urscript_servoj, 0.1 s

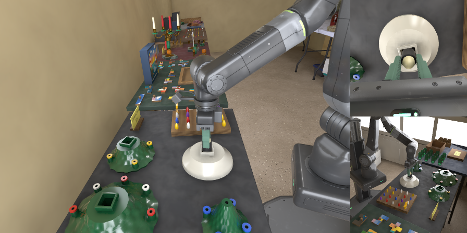R joints -31 24 95 0 60 19, 452 165 91, 0 0 -100, 22 -98 0, 31. Torso joints 301. Base. Camera 300 649 478, 40 -77 -50, -90 -42 -9
servoj([-0.5493, 0.4198, 1.6633, 0.0035, 1.0551, 0.3271])
rq_move(184)
set_torso([0.301])
set_base([0.000, 0.000, 0.0000])

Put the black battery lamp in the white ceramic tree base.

servoj([-0.5493, 0.4307, 1.6753, 0.0035, 1.0322, 0.3270])
rq_move(254)
